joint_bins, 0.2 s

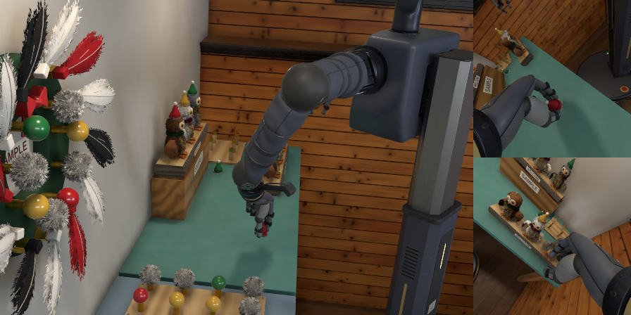R joints 65 74 -76 126 72 -49 10, 441 -218 207, 0 0 -100, 71 71 0, 14, tips 14 26 125, 15 68 125, 6 43 74, -10 41 66, -21 39 59. L joints 63 111 -122 120 -47 28 70, 171 395 60, -1 0 -100, -37 93 1, 21, tips 15 -27 124, 24 -62 125, 7 -64 125, -10 -41 58, -21 -40 52. Torso joints 784. Base. Camera -635 1416 775, 62 -69 -37, -73 -68 5

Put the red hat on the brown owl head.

128 128 128 128 128 128 128 38 128 128 128 128 128 128 128 128 128 128 128 128 128 128 128 101 114 170 146 96 117 187 17 127 127 128 128 128 128 128 128 128 128 128 128 128 127 127 128 128 128 128
